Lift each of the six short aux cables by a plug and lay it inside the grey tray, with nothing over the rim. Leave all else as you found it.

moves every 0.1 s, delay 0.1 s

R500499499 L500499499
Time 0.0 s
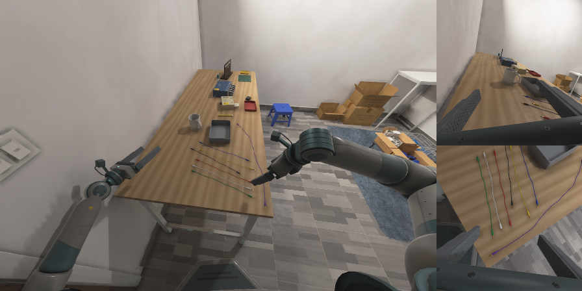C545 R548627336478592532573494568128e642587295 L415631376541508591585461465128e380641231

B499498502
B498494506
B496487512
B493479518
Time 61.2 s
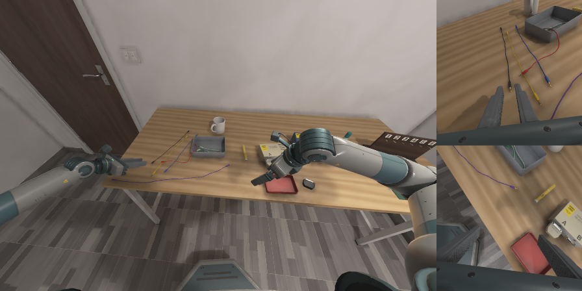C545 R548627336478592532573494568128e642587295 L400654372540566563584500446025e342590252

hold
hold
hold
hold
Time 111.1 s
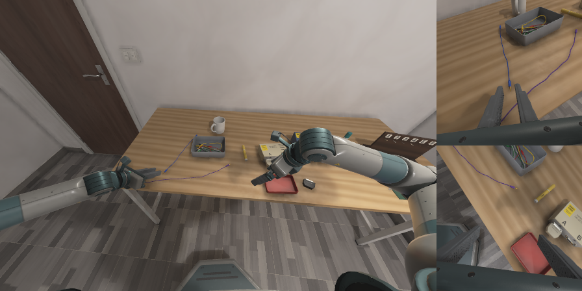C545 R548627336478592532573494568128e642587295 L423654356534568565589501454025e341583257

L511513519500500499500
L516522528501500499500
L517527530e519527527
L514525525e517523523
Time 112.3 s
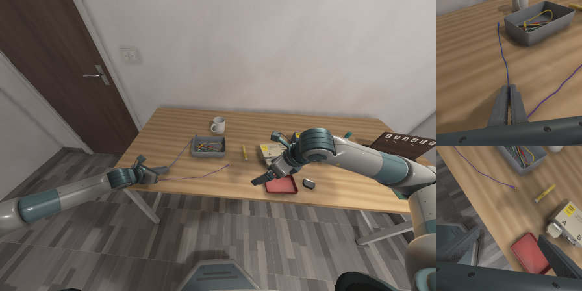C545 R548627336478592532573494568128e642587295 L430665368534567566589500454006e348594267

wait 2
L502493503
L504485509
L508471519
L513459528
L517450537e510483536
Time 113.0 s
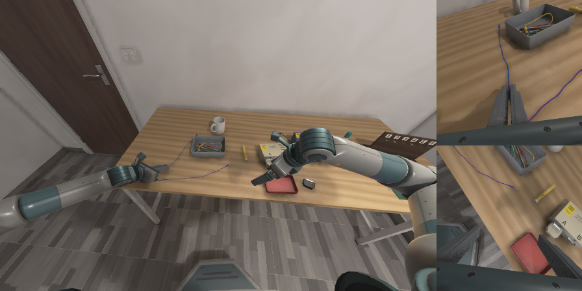C545 R548627336478592532573494568128e642587295 L431660371534567565589500454006e349592271

L520446544500501500500
L522445549501502500500
L522445551
L523445551501503499500
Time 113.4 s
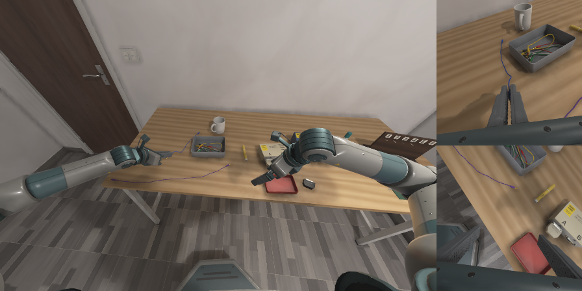C545 R548627336478592532573494568128e642587295 L437644385535567565588500453006e354586284

L523444551501503499500e524476546
L523444551501503499500
L523444551502504500500
L523444551502504500500
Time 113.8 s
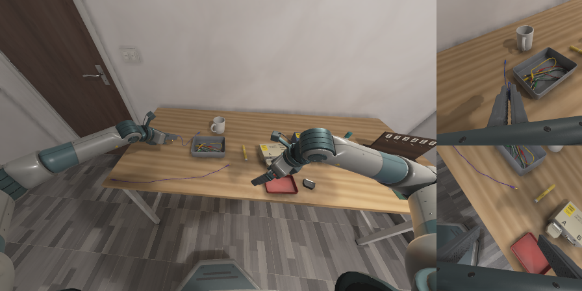C545 R548627336478592532573494568128e642587295 L444628401538566564587499450006e361579297

L522444550502504499500
L521442548502504499500
L520440544502504499500
L518439538502504499500
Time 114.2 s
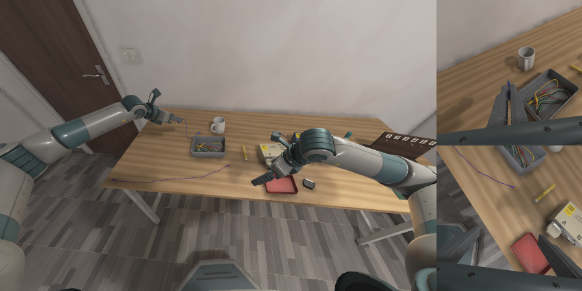C545 R548627336478592532573494568128e642587294 L451611417541565564584500446006e371571309

L516438532502504499500e527470527
L512438523502504499500e521468521
L510438513502504499500
L507441500502504499500
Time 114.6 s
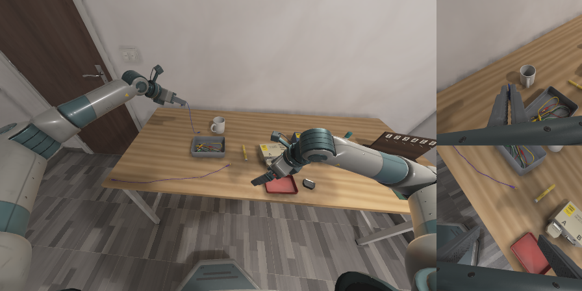C545 R548627336478592532573494568128e642587294 L455592427545564563581500442006e377561316

L507445489502505499500
L505451480502505499500
L505457475501505499500
L506465472501505499500
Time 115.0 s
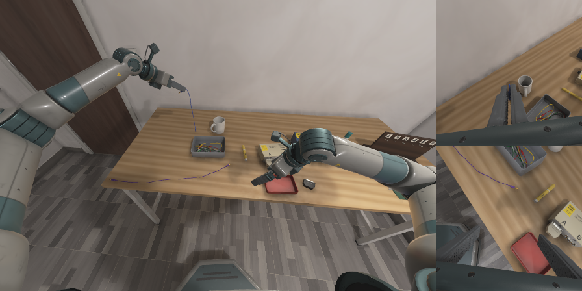C545 R548627336478592532573494568128e642587294 L458575425548562562579500438006e376554316

L506472471500504499500
L506481470500504499500
L506486470
L506492470500503500500
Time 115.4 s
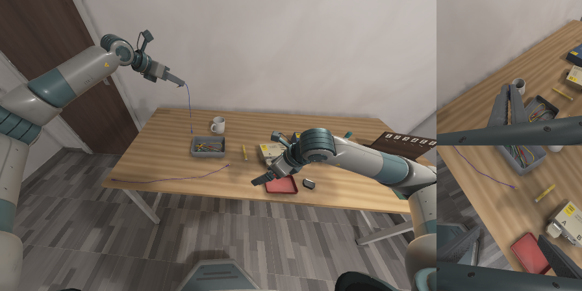C545 R548627336478592532573494568128e642587294 L460567416552561560576500435006e372552313

L505495471
L505498473500502500500
L504499476
L503500481
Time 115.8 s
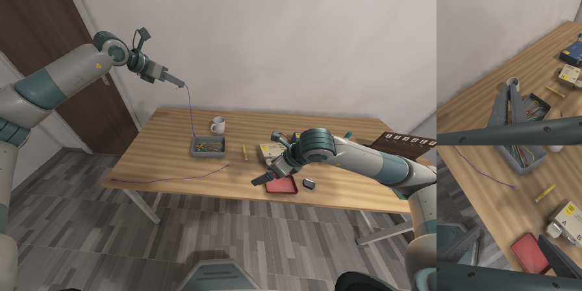C545 R548627336478592532573494568128e642587294 L461565408553561559575500433006e369552310

L503499486
L502499491
hold
hold
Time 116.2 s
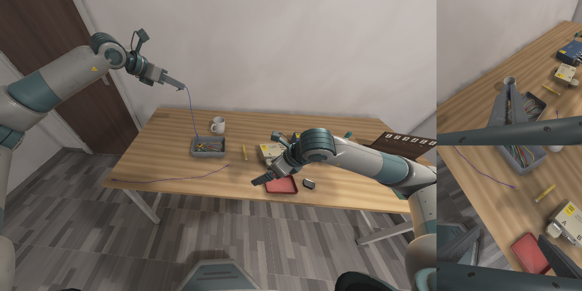C545 R548627336478592532573494568128e642587294 L462566404553561559574500433006e367552309

hold
hold
hold
hold
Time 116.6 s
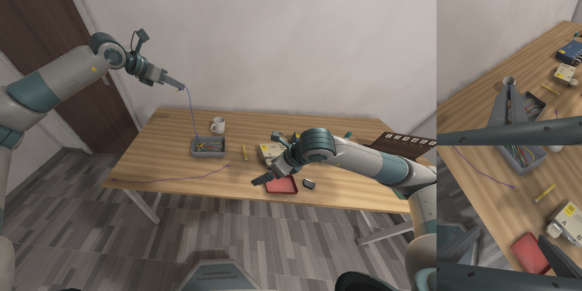C545 R548627336478592532573494568128e642587294 L462566403553561559574500433006e367552309

L499498499
hold
hold
hold
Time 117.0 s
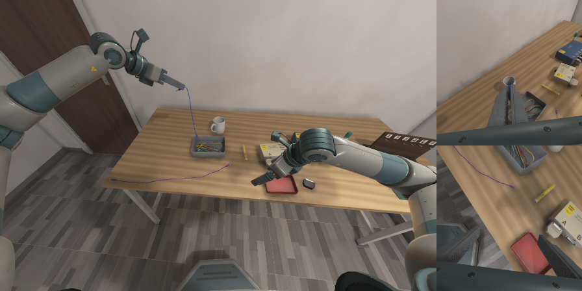C545 R548627336478592532573494568128e642587294 L462565403553561559574500433006e367552309

L500505498499500501500
L501512499
L505526499
L512537501499501501500
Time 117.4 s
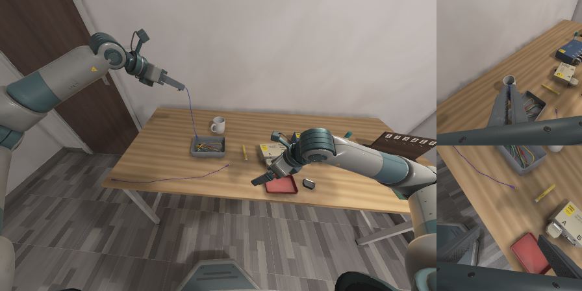C545 R548627336478592532573494568128e642587294 L462567403553562558574500433006e368553309

L526543504499501501500e517517514
L540542507499500502500
L552537509499500502500
L557534507498499502500
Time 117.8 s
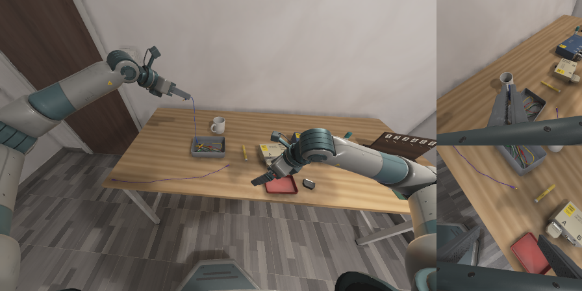C545 R548628336478592532573494568128e642587294 L470581405552563557574500432006e374559314

L553539500
L544546491498500502500
L530555480e516528507
L518557473499500501500e505529499
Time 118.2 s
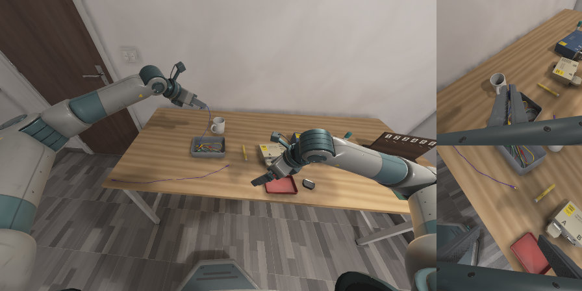C545 R548628336478592532573494568128e642587294 L486594405550566556574500433006e383565320

L502557467499500501500e491530489
L488555464498500501500
L476554467
L469555472498501501500
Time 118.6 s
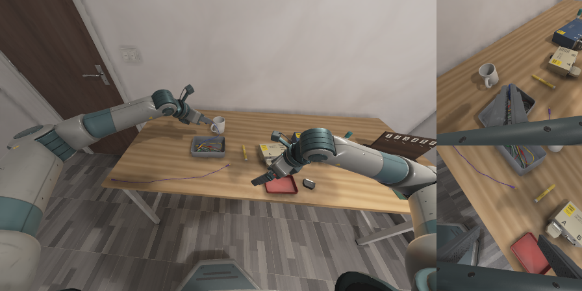C545 R548627336478592532573494568128e642587294 L487611396549567555574500433006e379574315

L469558481498501501500
L471562490
L477564501499500501500e494527485
L482564512e503525492
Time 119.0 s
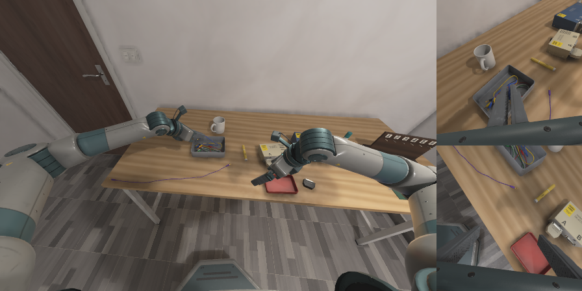C545 R548627336478592532573494568128e642587295 L478629391549569553574500432006e373583308

L488560525e513521502
L493554535500500501500
L500546539
L506538536
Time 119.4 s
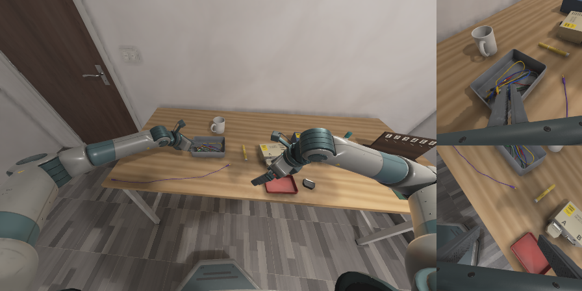C545 R548627336478592532573494568128e642587295 L474648398549569553573499432006e378589309

L508528527
L508519518
L505510510
L502504504500499500519
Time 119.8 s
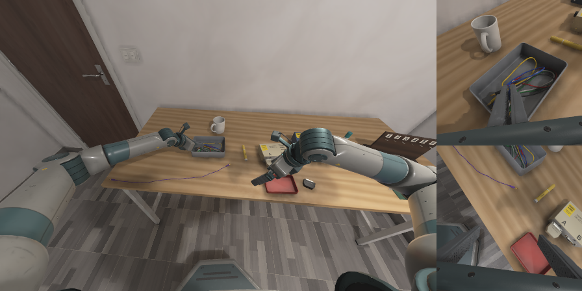C545 R548627336478592532573494568128e642587294 L476658407549570553573500432006e385592313

hold
hold
hold
hold
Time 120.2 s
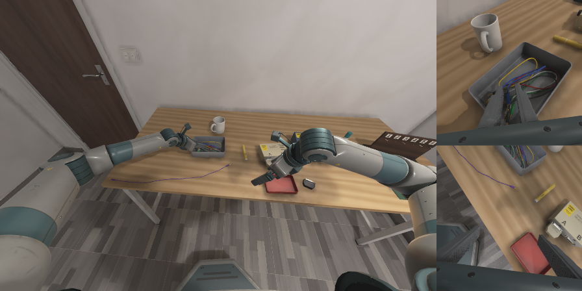C545 R548627336478592532573494568128e642587294 L477658408548570553574500433025e385592313

hold
hold
hold
hold
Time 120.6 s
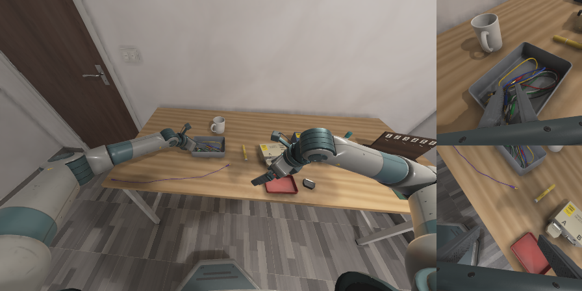C545 R548627336478592532573494568128e642587294 L477658408548570553574500433025e385592313

hold
hold
hold
L496493495
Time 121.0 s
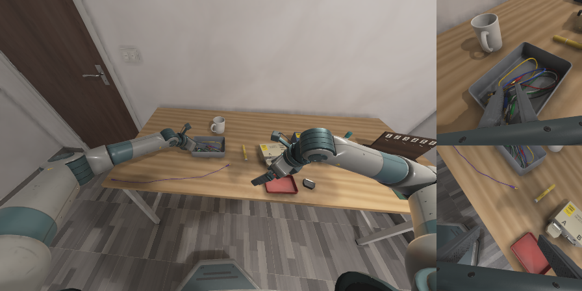C545 R548627336478592532573494568128e642587294 L477658408548570553574500433025e385592313

L492485490
L485473483
L480465477501500500500
L481462474
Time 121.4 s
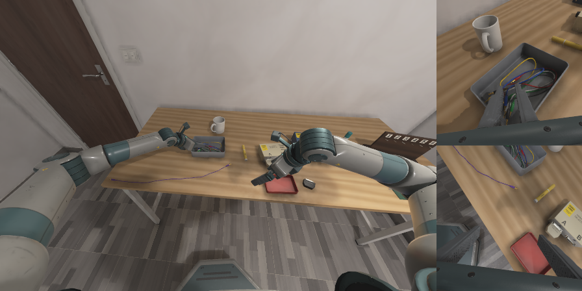C545 R548627336478592532573494568128e642587294 L474654405548570553574500433025e380590310

L486463474502501499513e472483485
L494467476502501498500
L501470479503501497540
L505474481503500497540
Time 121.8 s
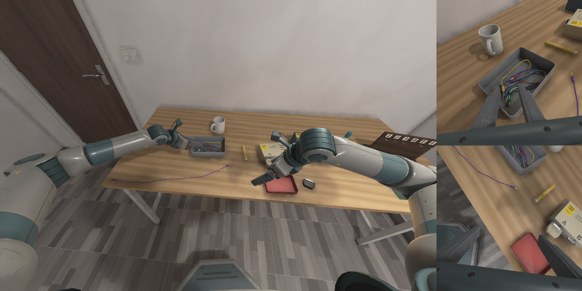C545 R548627336478592532573494568128e642587295 L470643397549568554574501433052e372586306

L507477483503500497540
L506482486502500497540
L504487490502500498521
L503492494
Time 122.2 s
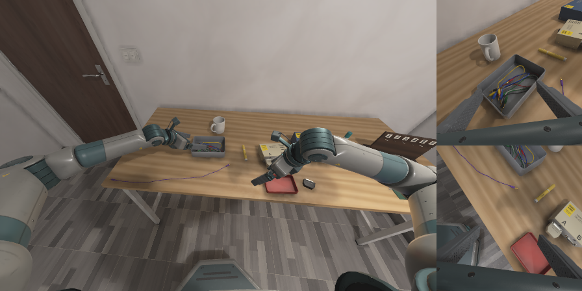C545 R548627336478592532573494568128e642587295 L472636393551565556574500433128e369586303

hold
L501498498
hold
hold
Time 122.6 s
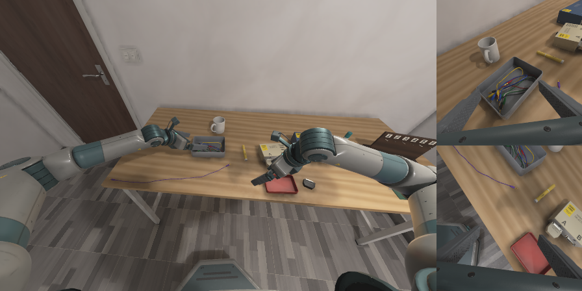C545 R548627336478592532573494568128e642587295 L472635392551564557574500433128e369586303

L498497491500501499500
L497494482500502499500
L493490465500503499500e481494483
L490486450500504499500e473492474
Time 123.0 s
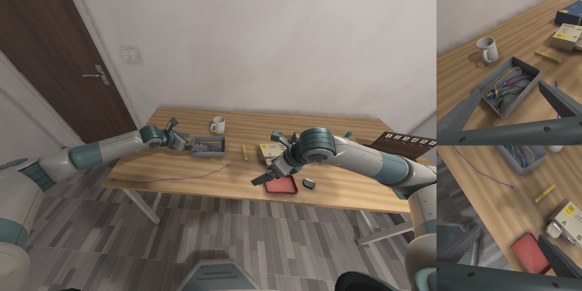C545 R548627336478592532573494568128e642587294 L472634387553564556573500432128e367585300

L488483439501505499500e468488468
L488482436501506499500
L490485445
L493489458500504500500
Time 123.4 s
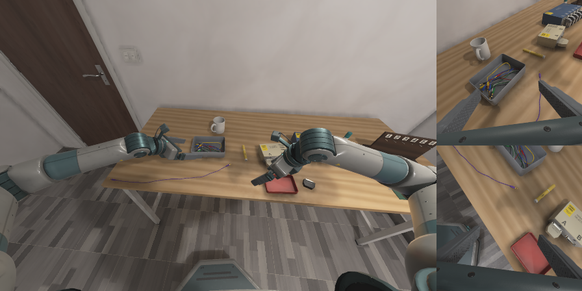C545 R548627336478592532573494568128e642587295 L468629372556563554570500429128e359583293

L496493475
hold
hold
hold
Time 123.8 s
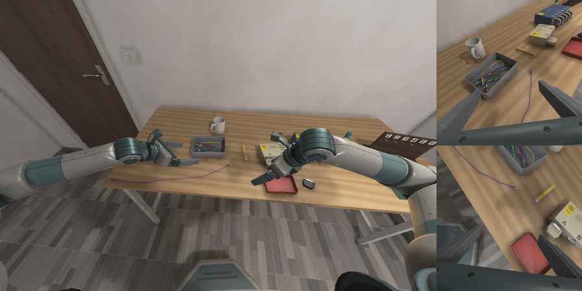C545 R548627336478592532573494568128e642587295 L467627364557563553568500427128e354581287

L500499498
hold
hold
hold
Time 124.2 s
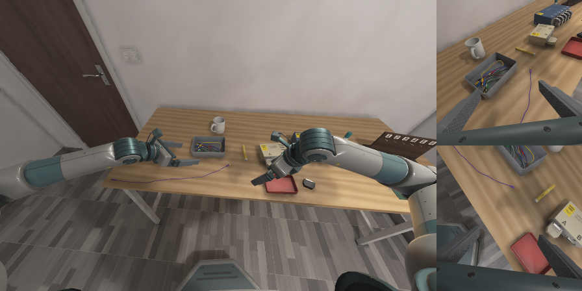C545 R548627336478592532573494568128e642587295 L467627363557563553568500427128e354581287

hold
hold
hold
hold
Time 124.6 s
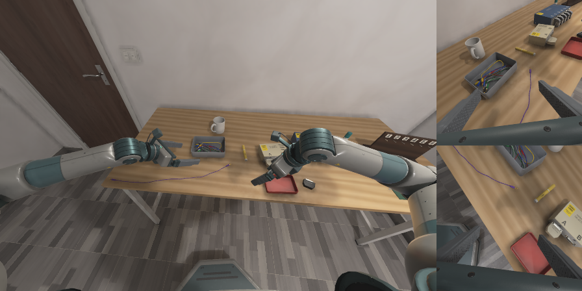C545 R548627336478592532573494568128e642587295 L467627363557563553568500427128e354581287

done
